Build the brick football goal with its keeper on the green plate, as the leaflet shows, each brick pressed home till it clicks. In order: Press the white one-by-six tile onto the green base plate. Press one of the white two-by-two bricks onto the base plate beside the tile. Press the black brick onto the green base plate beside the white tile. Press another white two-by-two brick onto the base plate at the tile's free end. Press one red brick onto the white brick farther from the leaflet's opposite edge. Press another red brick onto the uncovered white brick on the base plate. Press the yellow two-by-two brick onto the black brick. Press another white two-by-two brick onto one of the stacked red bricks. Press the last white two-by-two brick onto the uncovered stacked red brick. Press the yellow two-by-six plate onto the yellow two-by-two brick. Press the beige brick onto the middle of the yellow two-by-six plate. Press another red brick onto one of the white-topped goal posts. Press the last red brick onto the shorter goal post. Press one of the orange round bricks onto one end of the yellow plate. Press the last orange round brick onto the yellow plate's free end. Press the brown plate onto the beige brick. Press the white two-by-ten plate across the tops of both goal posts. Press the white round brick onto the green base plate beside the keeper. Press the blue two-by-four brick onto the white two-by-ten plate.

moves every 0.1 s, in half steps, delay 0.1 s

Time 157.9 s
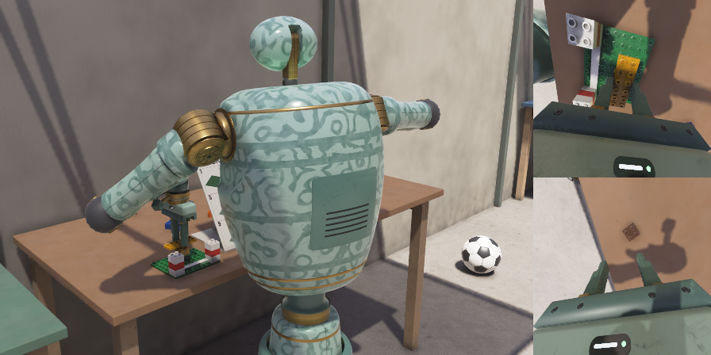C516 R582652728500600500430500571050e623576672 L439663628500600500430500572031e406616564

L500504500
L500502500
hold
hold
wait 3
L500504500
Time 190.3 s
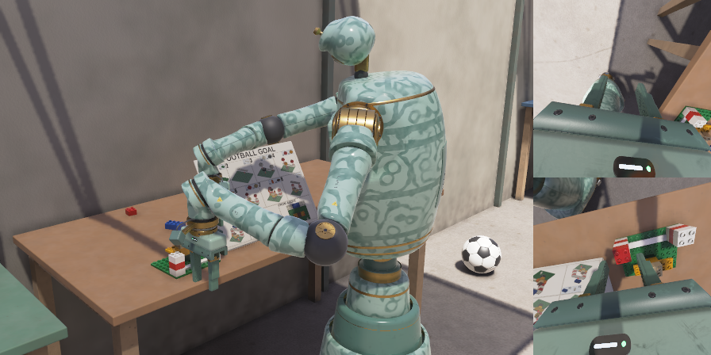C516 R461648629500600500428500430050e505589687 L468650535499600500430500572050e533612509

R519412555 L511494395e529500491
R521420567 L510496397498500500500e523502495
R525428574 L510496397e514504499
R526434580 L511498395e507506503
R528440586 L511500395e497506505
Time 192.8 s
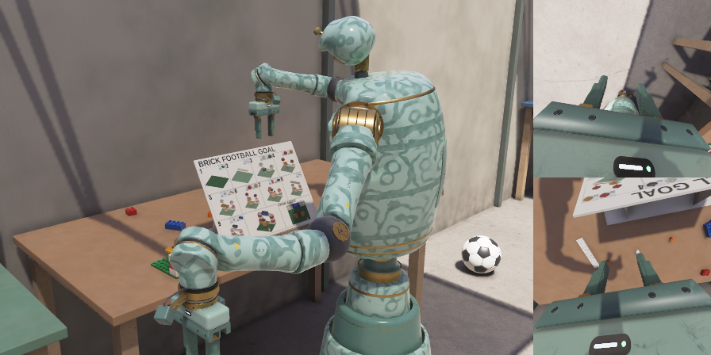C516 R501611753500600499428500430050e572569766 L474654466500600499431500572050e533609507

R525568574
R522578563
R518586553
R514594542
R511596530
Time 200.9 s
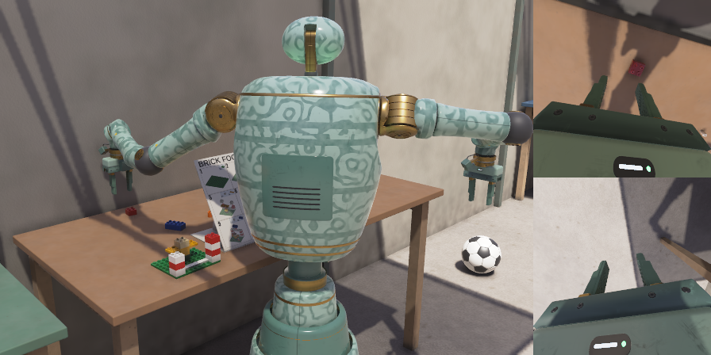C516 R679652688500600500431500572050e669577620 L371654726499600500573501568050e411609667

B500501495
B501502494
B501502493
B501502492
B501502492
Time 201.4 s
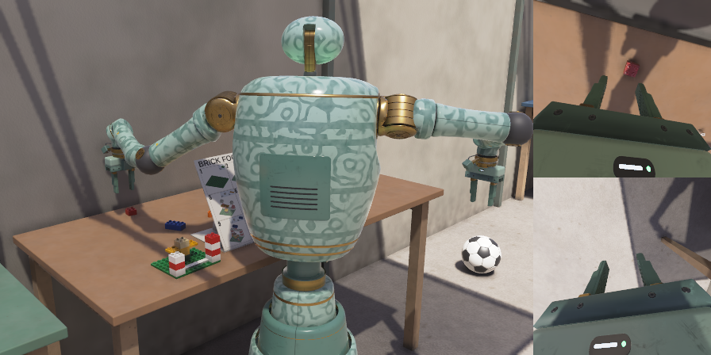C516 R680652686500600500433500574050e669577617 L373654730499600500575501567050e412609670

B501502492
B501502493
B500502494
B500501495
B501501496
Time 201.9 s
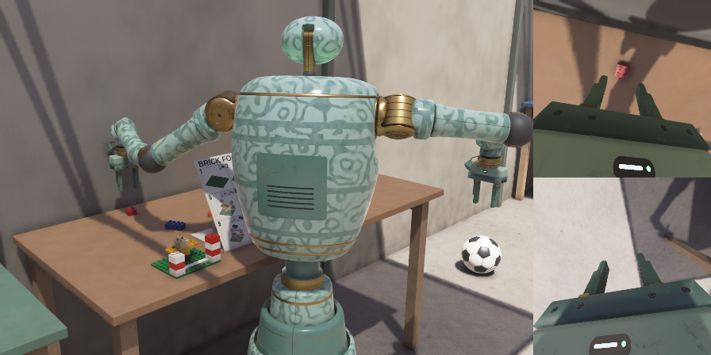C516 R681652682500600500435500576050e668577614 L375654735499600500576501565050e412609673

B501500497
hold
hold
hold
L500500500500500500500
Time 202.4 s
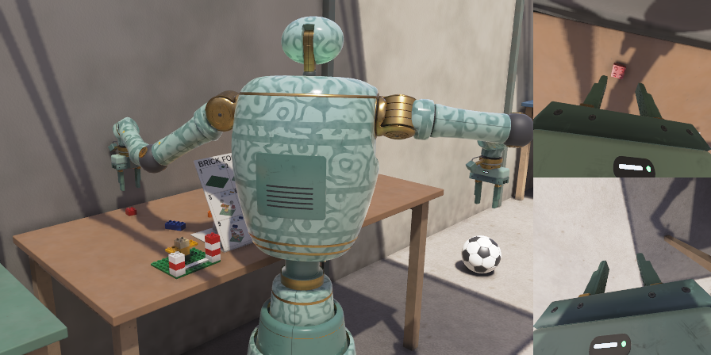C516 R681652681500600500435500576050e668577613 L376654736499600501577501564050e413609675

hold
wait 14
E512501
E535504
E559507
E569508
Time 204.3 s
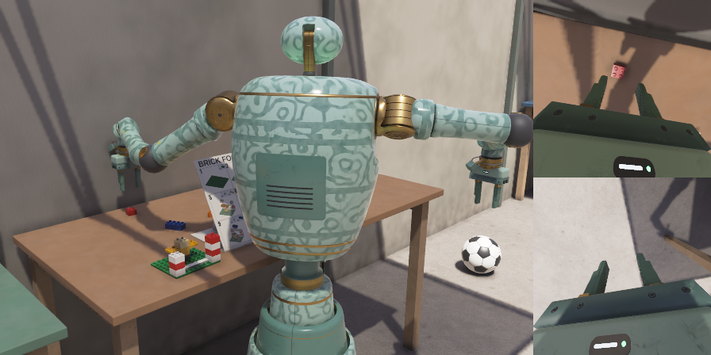C516 R681652681500600500435500576050e668577613 L376654736499600500577501564050e413610675

E556507
hold
hold
hold
hold
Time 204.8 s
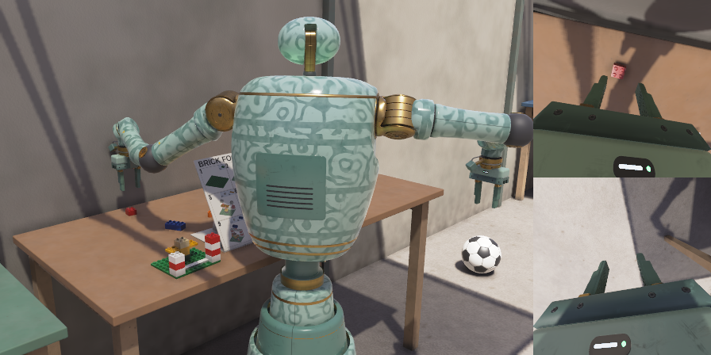C516 R681652681500600500435500576050e668577613 L376654736499600500577501564050e413610675

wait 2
L500502498
L500522496500502500500
L500542492500504500500
L500550490500504498500
L500550492
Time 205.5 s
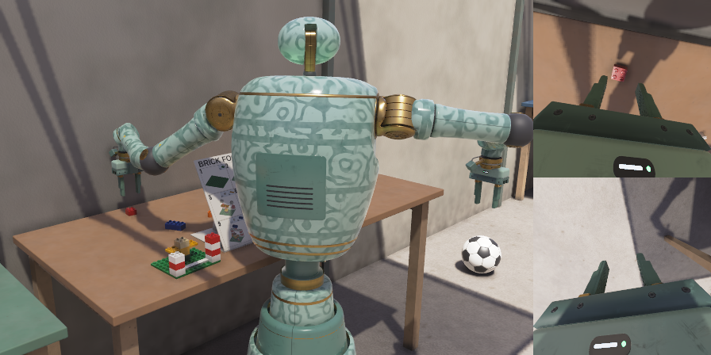C516 R681652681500600500435500576050e668577613 L376661735499600500578500563050e414611674

L500550492500502500500
L498548494500502500500
L498540498500502500500
L500532500
L500522498
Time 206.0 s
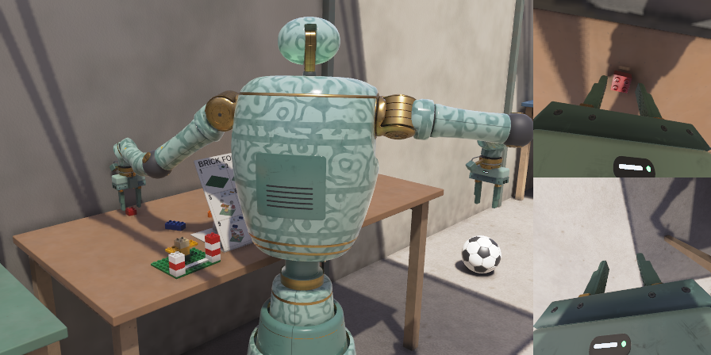C516 R681652681500600500435500576050e668577613 L376673734500600500579500561050e416614674

L500512498
L500504500
hold
hold
L500500500500500500471
hold
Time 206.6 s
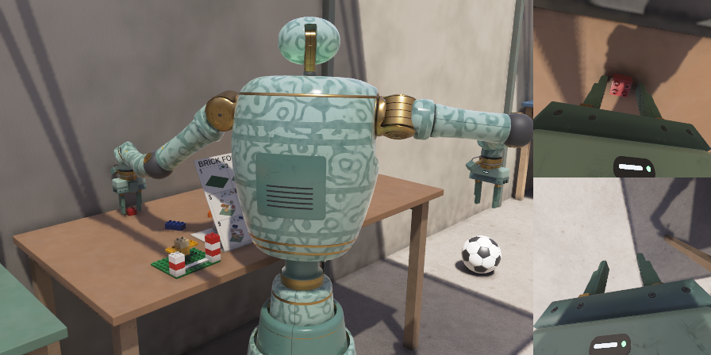C516 R681652681500600500435500576050e668577613 L376676734500600500579500561050e416614674

hold
hold
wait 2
L500484498
L502466498
L516452496500498500500
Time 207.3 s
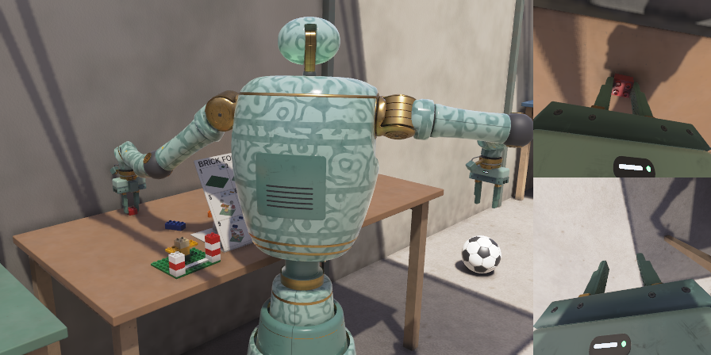C516 R681652681500600500435500576050e668577613 L376675734500600500579500561030e416614674

L534446495500494500500
L556450491498492498500e509522474
L576456488498490498500
L586466486498488498500
L590474486498486498500
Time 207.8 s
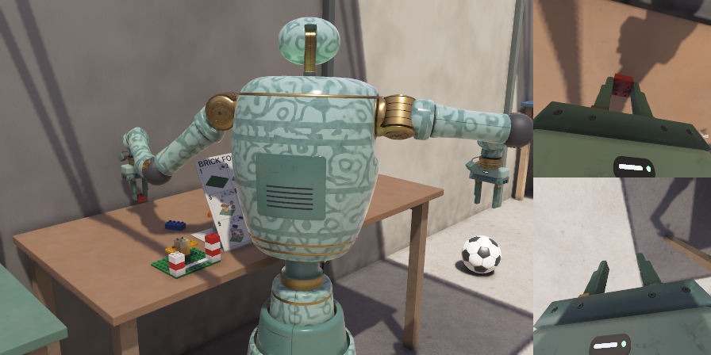C516 R681652681500600500435500576050e668577613 L388661732499600500576500566030e417618667

L592482486500486498500
L592486486500488498500e495500474
L580490488498488498500e494496484
L564492490498490498500
L546494493500494498500
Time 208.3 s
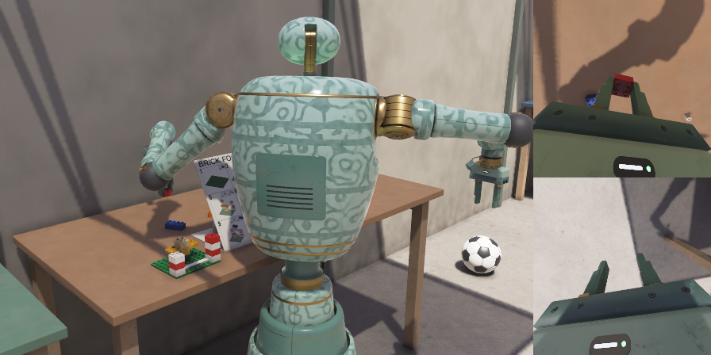C516 R681652681500600500435500576050e668577613 L413656729499600500566501575030e415619659

L530494495500496498500
L514496496
hold
hold
hold
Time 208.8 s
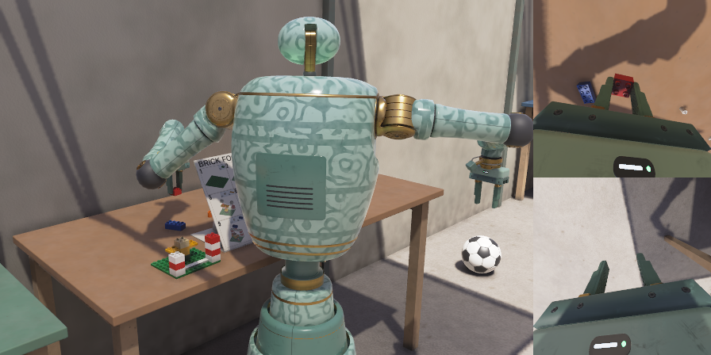C516 R681652681500600500435500576050e668577613 L419655728500600500564500576030e414618658

B500499504
B501497512
B501496520
B502494528
B502492535
B502491543
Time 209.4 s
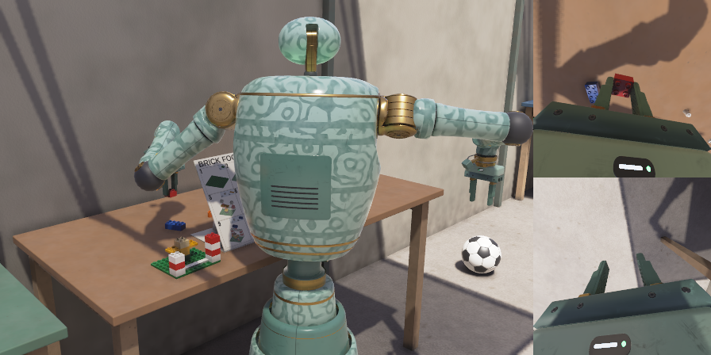C516 R679652690500600500431500572050e669577621 L414655721500600500560500580030e414618652

B503489550
B504488556
B504487561
B504485567
B505484572
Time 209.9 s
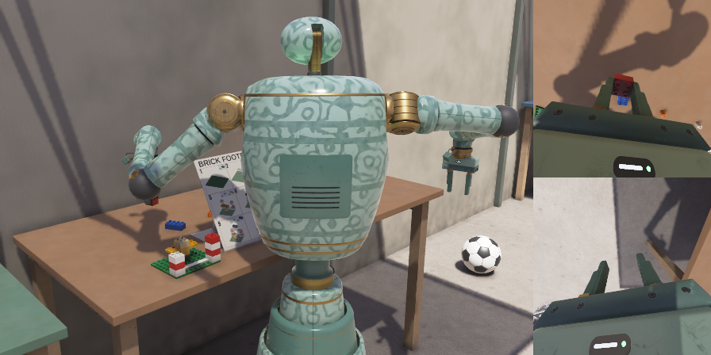C516 R668652719500600500418500557050e672577649 L402655697500600500543500590030e415618629

B505484575
B505484577
L500500500 B506483580
B506482581
B506482581
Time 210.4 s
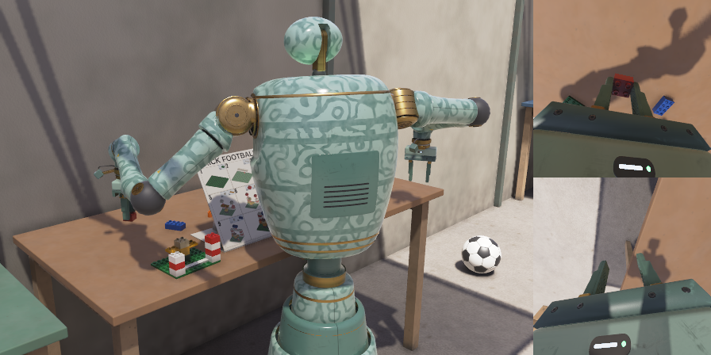C516 R638652759500600500404500528050e662577699 L393655654500600500512500599030e429618590

B505483581
B505483580
B505483577
B505484574
B505485571
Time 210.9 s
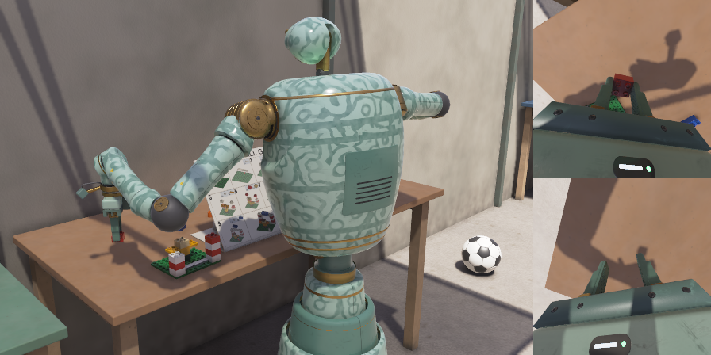C516 R603652785500600500400500501050e646577730 L396655617500600500484500599030e446618568

B505485566
B504487561
B503488555
B503489549
B503491542
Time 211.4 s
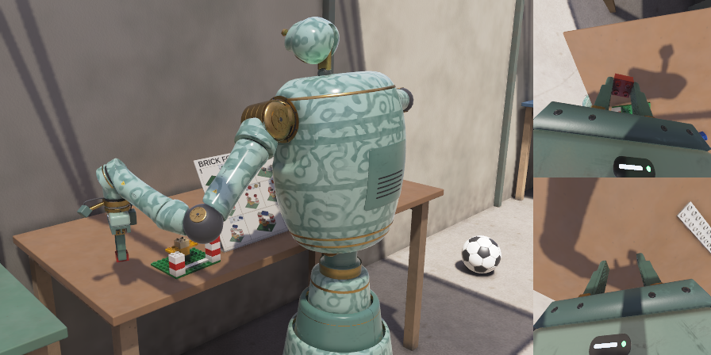C516 R567652799500600500403500476050e622577757 L408655585500600500460500592030e468618550

B502493534
B502494527
B501496519
B500498511
hold
